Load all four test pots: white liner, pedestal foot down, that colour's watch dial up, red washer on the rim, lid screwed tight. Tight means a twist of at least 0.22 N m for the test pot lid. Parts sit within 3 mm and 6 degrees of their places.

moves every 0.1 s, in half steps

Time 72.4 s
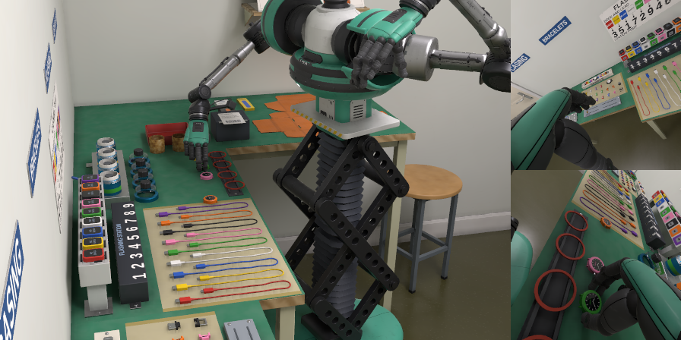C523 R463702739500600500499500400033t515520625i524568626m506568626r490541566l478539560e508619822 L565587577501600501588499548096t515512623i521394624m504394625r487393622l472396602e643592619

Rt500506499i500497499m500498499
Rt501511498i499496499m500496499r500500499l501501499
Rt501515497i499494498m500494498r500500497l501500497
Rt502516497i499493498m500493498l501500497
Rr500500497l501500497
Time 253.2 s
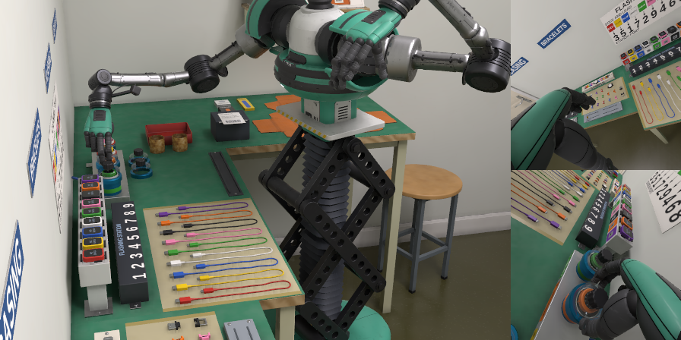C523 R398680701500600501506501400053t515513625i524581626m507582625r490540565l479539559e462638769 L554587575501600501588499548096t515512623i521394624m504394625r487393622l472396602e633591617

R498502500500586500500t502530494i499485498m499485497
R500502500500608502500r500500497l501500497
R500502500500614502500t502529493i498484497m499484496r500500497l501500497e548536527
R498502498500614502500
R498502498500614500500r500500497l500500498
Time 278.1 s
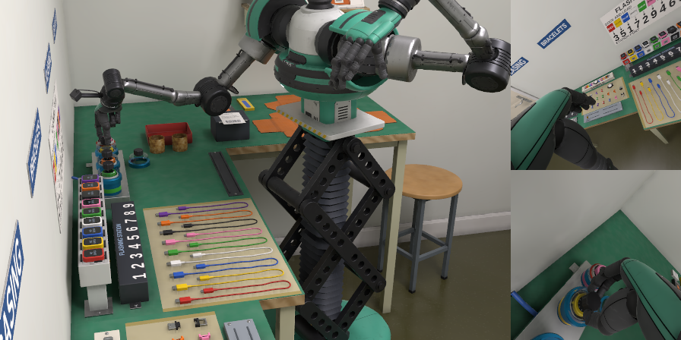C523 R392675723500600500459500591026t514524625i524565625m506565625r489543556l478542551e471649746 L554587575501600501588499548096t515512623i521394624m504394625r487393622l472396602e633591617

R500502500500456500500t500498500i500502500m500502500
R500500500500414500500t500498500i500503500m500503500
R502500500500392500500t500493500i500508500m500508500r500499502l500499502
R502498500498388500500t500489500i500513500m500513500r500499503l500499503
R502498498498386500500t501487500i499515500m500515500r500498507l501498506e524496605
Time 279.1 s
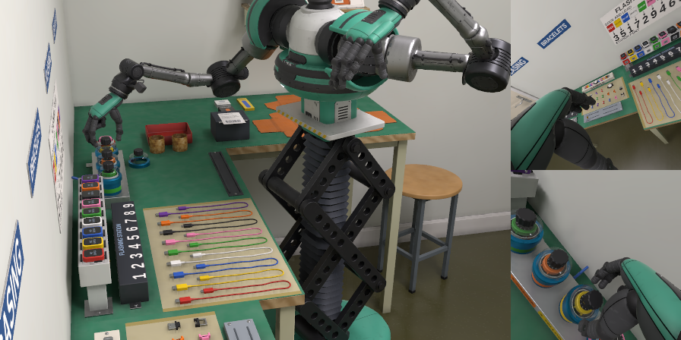C523 R393675723501600502416502446059t515510625i524584625m506584625r490540564l478540557e478647785 L554587575501600501588499548096t515512623i521394624m504394625r487393622l472396602e633591617

R498496502496388500500r500500502l501500502
R498496502496388500500
R498496500496386500500
R498498500498394500500l500499501
R498514498498430500500
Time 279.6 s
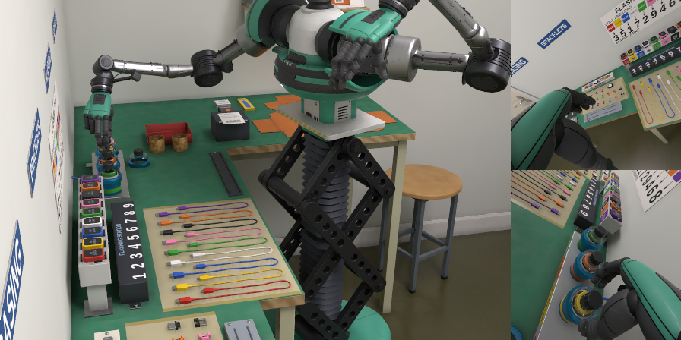C523 R393675723500600501498501400059t515510625i524584625m507584625r490540566l479539559e465637780 L554587575501600501588499548096t515512623i521394624m504394625r487393622l472396602e633591617

R498528498
R500526500
hold
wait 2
Rt500503500i500497500m500497500
Rt500505500i500495500m500495500
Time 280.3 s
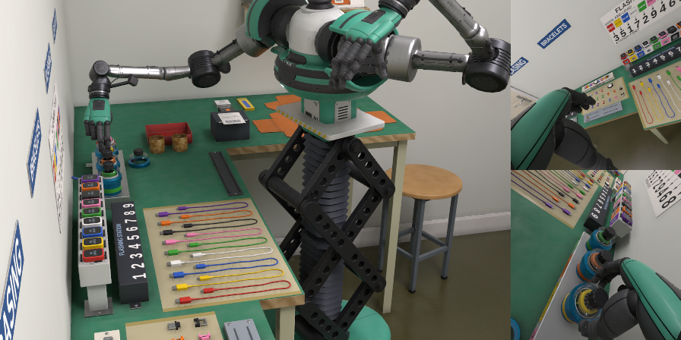C523 R393679723500600500511500401058t515510625i524583625m507583625r490540566l478539560e463636777 L554587575501600501588499548096t515512623i521394624m504394625r487393622l472396602e633591617

Rm500495500
R500500502500506500500t500501500i500499500m500499500
R500500502500544500500t501511499i500495500m499495499r500500499l501501498
R500500502500586500500t501522497i499490499m499490498r500500497e556536548
R500500500500610500500t503530494i499486498m499486496l501501497
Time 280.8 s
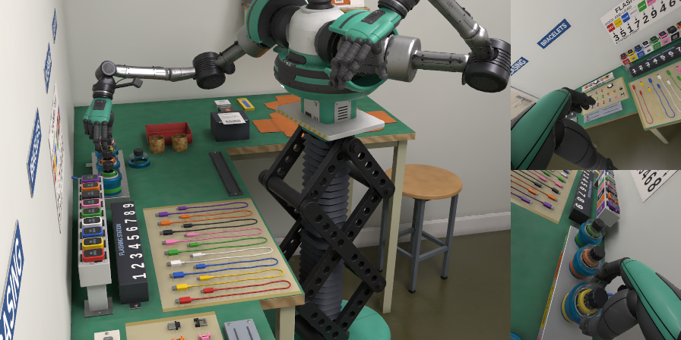C523 R393680723500600501481501402052t515513624i524581626m506581625r490540565l479539558e469640782 L554587575501600501588499548096t515512623i521394624m504394625r487393622l472396602e633591617

R500500500500614500500t503528494r500500497
R500500498502614502500t503529493i498484497m500484496r500500497l501500498
R500500498502612502500l500500498e538538486
R498500498500612502500r500500497l500500498
R498500498500614500500l500500498
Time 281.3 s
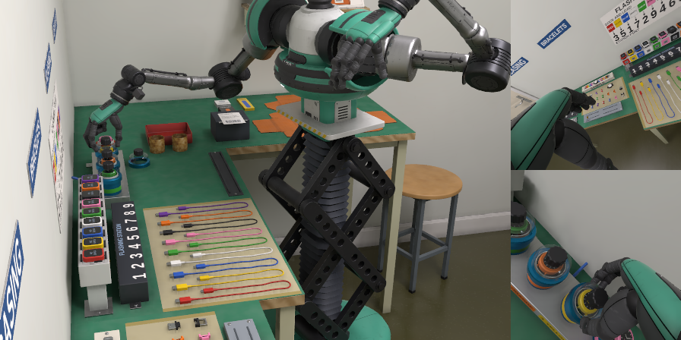C523 R393680723501600500407500463051t515514624i523580625m506579625r490540560l479540555e480649783 L554587575501600501588499548096t515512623i521394624m504394625r487393622l472396602e633591617

R498500500502614500500i499485498m500486497r500501497l500501498
R498500500502614500500
R498500500502614500500r500501498l500501498
R498498500502614500500
R498498500504614498500
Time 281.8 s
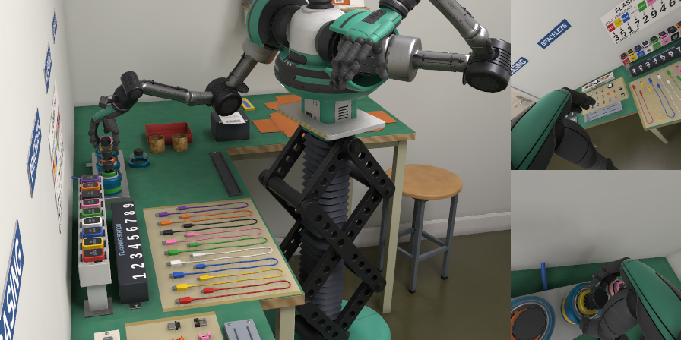C523 R392680723500600498414501551051t514513624i524579625m506579625r490541557l478541552e478654759 L554587575501600501588499548096t515512623i521394624m504394625r487393622l472396602e633591617

R498498500504608498500r500501499l500501499
R500496498502570500500
R500496498502528500500
Rt505531493r500501499
hold
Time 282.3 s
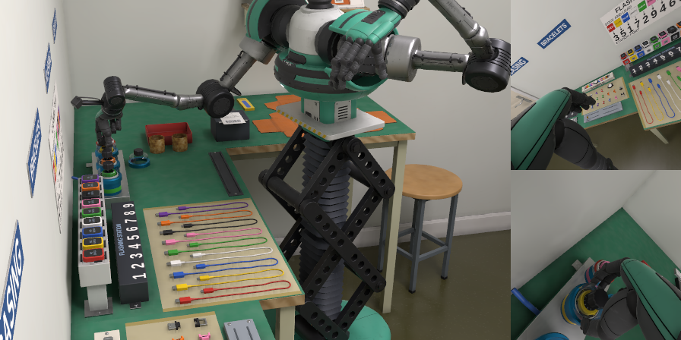C523 R392680723499600500460500591051t513513624i524579625m506579625r490542556l478542551e473651745 L554587575501600501588499548096t515512623i521394624m504394625r487393622l472396602e633591617

Rt504524496i499490498m500490497
R498498500t501508500i499496500m500497500
Rt499499500i500501500m500501500r500499501
Rt499499500i500501500m500501500
R500498500500492498500t500499500i500502500m500502500e497500512
R500500500500454498500t500499500i500502500m500502500e511514547
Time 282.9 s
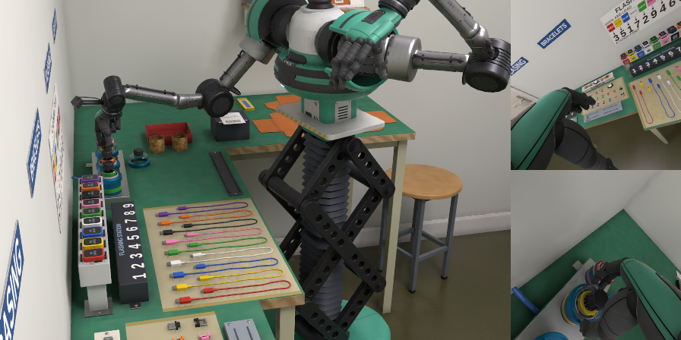C523 R392680723500600500458500591056t513510624i524581625m506581626r490542557l478542551e473651746 L554587575501600501588499548096t515512623i521394624m504394625r487393622l472396602e633591617

R500500500500414500500t500496500i500504500m500504500
R502500500498392500500i500503500
R504500500498386500500i500501500m500502500
R504500500498386500500t501500500r500499504l500500502e523496609
R502500500500386500500t501502500l501498505
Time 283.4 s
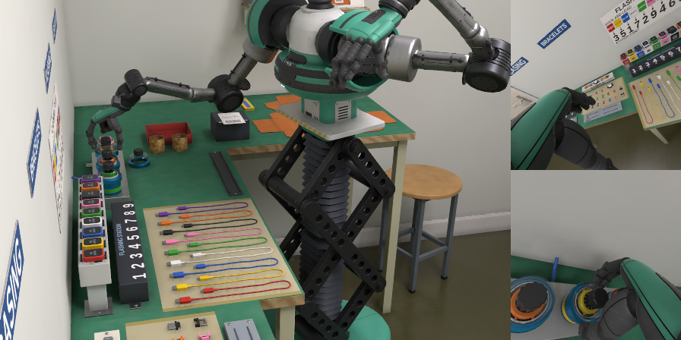C523 R393680723500600500401500515063t514507624i524584625m506584626r490541559l478542552e480654770 L554587575501600501588499548096t515512623i521394624m504394625r487393622l472396602e633591617

R500498500498386500500t501503500l501497505
R500498500498386500500t501502500r500499505l501498505
R500498502498386500500l500500503
R500498504498386500500t501501500r500500504l500500502
R498496502496386500500l500500502
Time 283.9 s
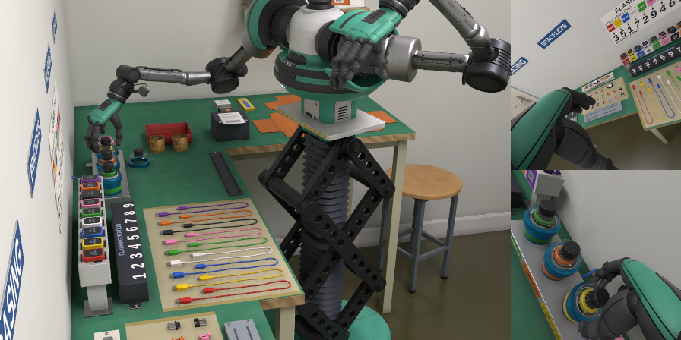C523 R393680723500600502435501424060t515509624i524584625m506584626r490540565l478540558e477644787 L554587575501600501588499548096t515512623i521394624m504394625r487393622l472396602e633591617

R498496502496386498500e448468477
R498498500498386498500
R498498498498394500500
R498496500496432500500
R500496500498472500500
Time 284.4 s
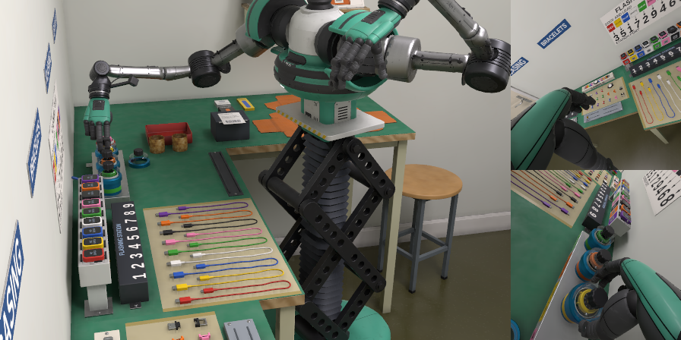C523 R393680723500600500510500401060t515509624i524584625m506585626r490540565l478539560e463636778 L554587574501600501588499548096t515512623i521394624m504394625r487393622l472396602e633591617

hold
Rr500500501
Rt500503500i500497500m500497500
Rt500505500i500495500m500495500
Rt500505500i500495500m500495500
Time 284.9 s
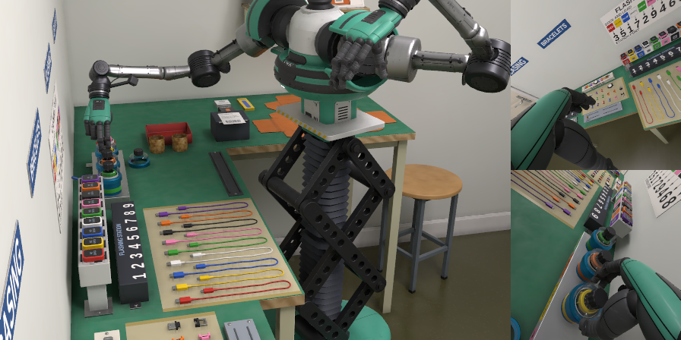C523 R393679723500600500511500401056t515512624i524582625m506583626r490540566l478539560e463636777 L554587575501600501588499548096t515512623i521394624m504394625r487393622l472396602e633591617

R500500500t500505500i500501500m500500499
R500500502500508500500t500510500i499496500m500495499r500500499l501500499
R500502500500544500500t501521497i499490499m500490498r500500497l501500497
R498502500500586500500t502529494i498484498m500485497
R500502500500608500500r500500497
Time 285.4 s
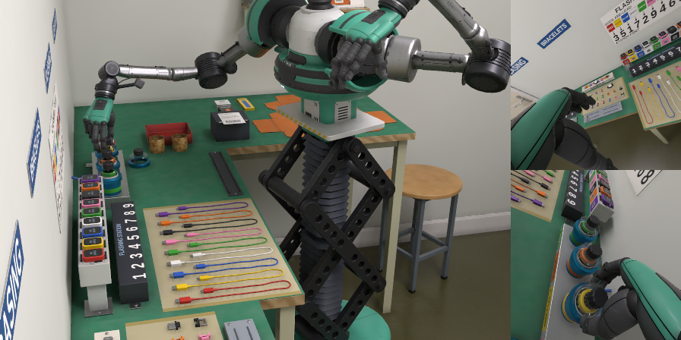C523 R393679723500600501471501404051t515515624i524581625m506581625r490540564l479540557e468639783 L554587575501600501588499548096t515512623i521394624m504394625r487393622l472396602e632591617

R500502500500614500500t502529493i498483497m500484496r500500497l500500498e556528540
R498502498500614500500l500500498
R498502498502614502500i499484498r500500497l500500498
R498502498502614502500t503530493m499486497r500500497l500501498e524544460
R498502500500614500500
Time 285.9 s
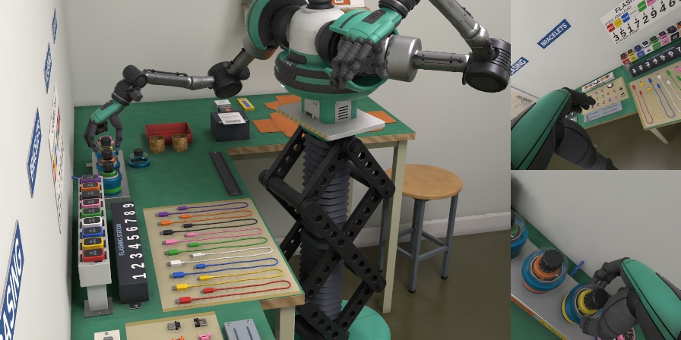C523 R393680723500600500404500473051t514514624i525580625m506580625r491540559l479540554e479647785 L554587575501600501588499548096t515512623i521394624m504394625r487393622l472396602e633591617

R498502500500614500500r500501497l500501498
R498502500502614500500
R498502500502614498500
R498502502502614498500r499501499l500501498
R498500502502614498500
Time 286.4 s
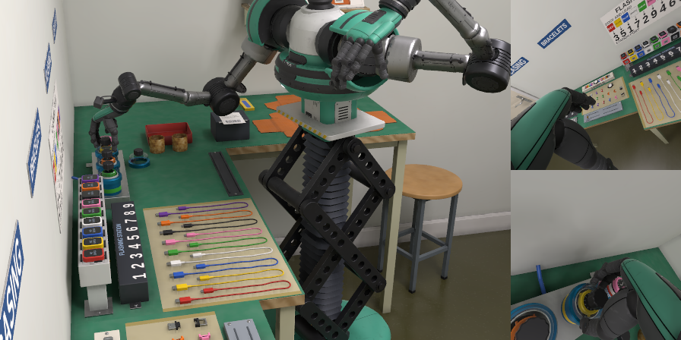C523 R392680723500600499426501567051t515513624i525579625m506579625r490541557l478541551e477654761 L554587575501600501588499548096t515512623i521394624m504394625r487393622l472396602e633591617

R500500502504606498500
R500500500504570498500r500502499
hold
hold
hold
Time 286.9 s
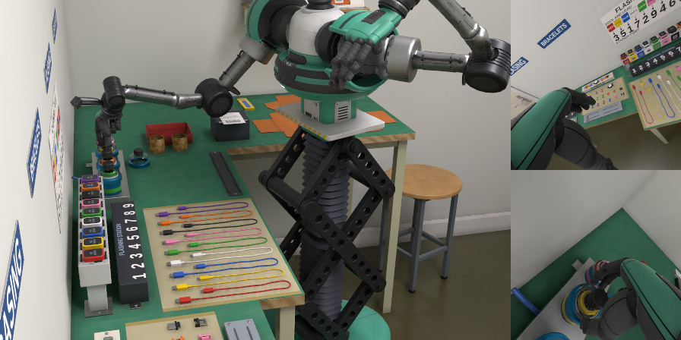C523 R392680723500600500459500591051t514513624i525579625m506579625r490543556l478542551e472650746 L554587575501600501588499548096t515512623i521394624m504394625r487393622l472396602e633591617

Rt503524496i498489499m500490498
Rt501508500i499496500m500497500
Rt500499500i500501500m500501500
R500500502500492500500t500499500m500501500
R500502500498456500500t500499500i500502500m500502500e511512547
R500502500498414498500t500499500i500502500m500502500
R502500500500392498500t499497500i500504500m500504500
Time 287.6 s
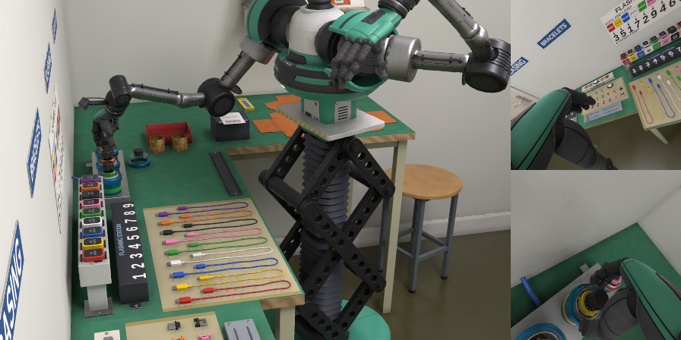C523 R392680723500600499434501575057t515509624i524582626m506582626r490543556l478542551e474652755 L554587574501600501588499548096t515512623i521394624m504394625r487393622l472396602e633591617

R504500500500386500500i500502500m500502500
R504500498498384500500
R502500498498384500500t501500500r500498504l500498504e516478604
R500498500498386500500t501501500r500499503l500499503
R500498502498386500500t501502500r500498507l501498506
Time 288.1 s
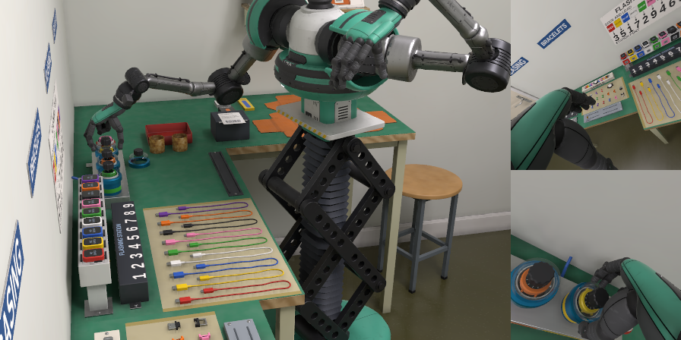C523 R393680723501600501401501484061t514508624i524584626m506584626r490542559l478540553e480650780 L554587575501600501588499548096t515512623i521394624m504394625r487393622l472396602e633591617

R500498502498386500500m501500500r500499504l501499503
R500498502496386500500r500500504l500500502
R498496502496386500500r500500502l500500502
R498496502496386500500r500500502e450472475
R500496500498386498500i499500500
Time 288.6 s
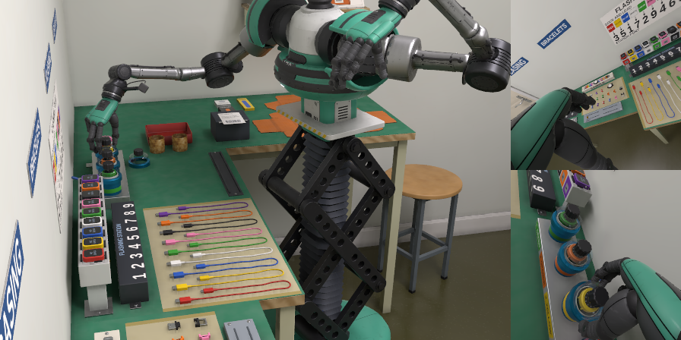C523 R393680723500600501452501413060t515509624i524584626m506584626r490541564l478540557e472640787 L554587575501600501588499548096t515512623i521394624m504394625r487393622l472396602e633591617

R500498496498392498500r500499501l500500501
R500496498498430500500r500499501
hold
Rr500500501l501500501
hold
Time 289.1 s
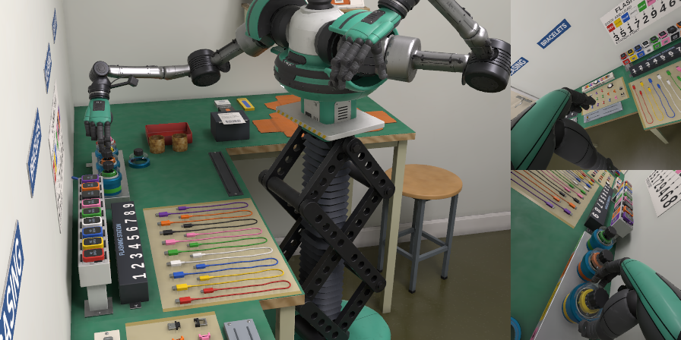C523 R393680723500600501511501401060t515509624i523584626m507584626r490540566l478539559e463635778 L554587575501600501588499548096t515512623i521394624m504394625r487393622l472396602e633591617

R500498500500500500500t500503500i500498500m500497500
Rt500505500i500495500m500495500
R498500500m500499500
Rt500504500i500495500m500501500
R500500502500508500500t501509499m500495498r500500499l500500499
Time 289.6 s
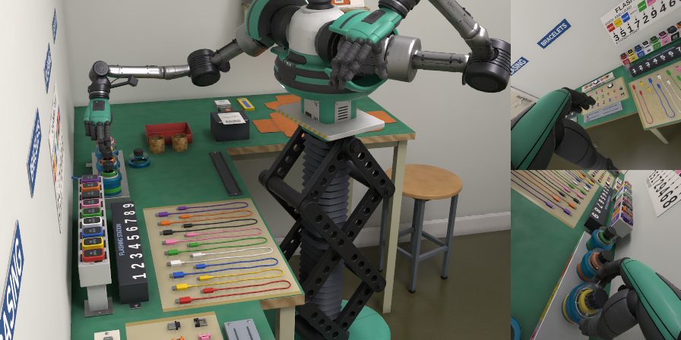C523 R393680723500600501511501401055t515512624i524582626m507583626r490540566l479539559e463635778 L554587575501600501588499548096t515512623i521394624m504394625r487393622l472396602e633591617

R500500502500546500500t501520497i499491499m499489498r500500497l500500497
R498502500500586500500t502529494i499486498m499485497
R498500500500608502500r500500497
R498500500500612502500t502529494i498484498m500485497r500500497l501501498e554524544
R498502500500614500500l501501498
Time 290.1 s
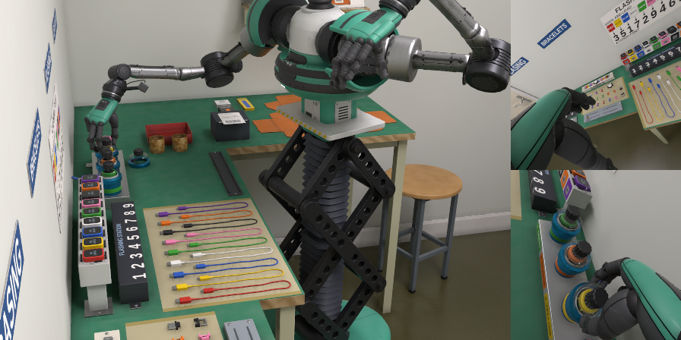C523 R393680723500600501444501417051t516515624i524581625m506581625r490540562l479540556e474640788 L554587575500600501588499548096t515512623i521394624m504394625r487393622l472396602e633591617

R498502498500614500500r500500497l501501498
R498502500502614500500r500500497l500500498e522542462
R498502500502614500500
R498502502502614500500t501530493r500501497l500500498
R498502502502614500500
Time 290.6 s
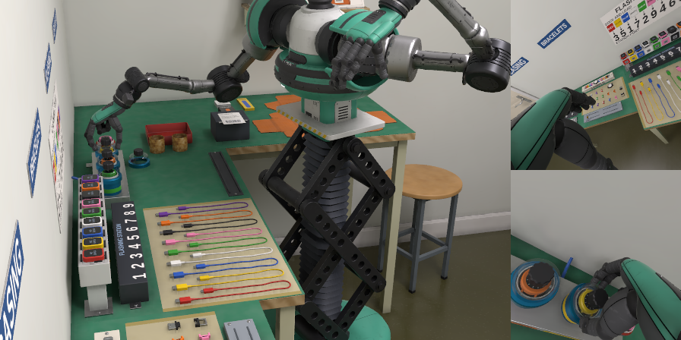C523 R393680722500600499400500503051t516514624i524580625m506580625r491540558l479540553e479650778 L554587575501600501588499548096t515512623i521394624m504394625r487393622l472396602e633591617

R498502502502614500500
R498500502502614500500r499501499l500501499
R498500502502614498500
R500500502502608498500
R502498502502570498500i498487498m500487497r500501499
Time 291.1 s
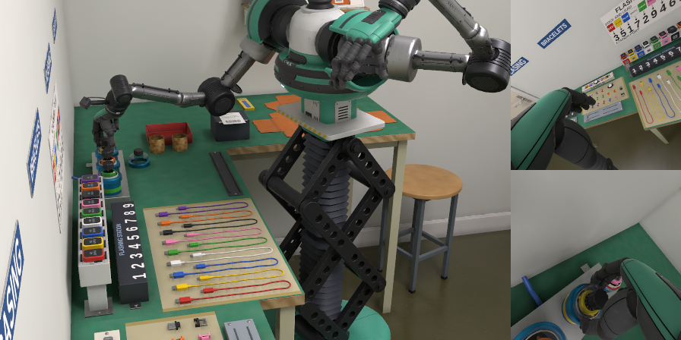C523 R392680723500600499448501586051t514513624i524579626m506579625r490542557l478541551e473651751 L554587574501600501588499548096t515512623i521394624m504394625r487393622l472396602e633591617

R502498500502528498500
hold
hold
Rt502523496i499489499m500490498
R500498502t500508499i500496499m500497499
Rt500499500i500501500m500501500
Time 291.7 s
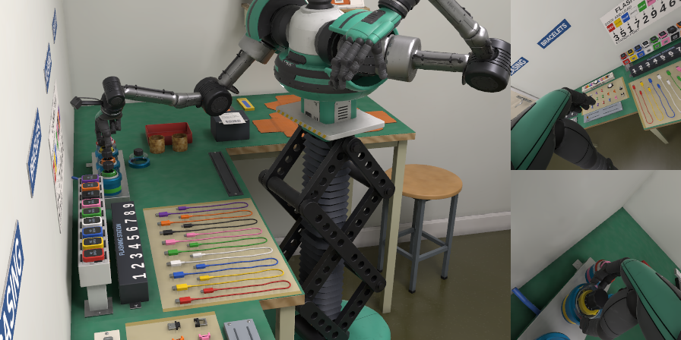C523 R392680723500600499459500591051t515513624i524579626m506580625r490542556l478541551e471650747 L554587575501600501588499548096t515512623i521394624m504394625r487393622l472396602e633591617

R500500502500492500500t500499500m500501500
R500500500500456500500t500499500i499502500m500502500e511512547
R502500500500414500500t499499500i500503500m500503500
R504500500500390498500t499497500i500504500m500504500
R504500500500386498500i500502500m500502500
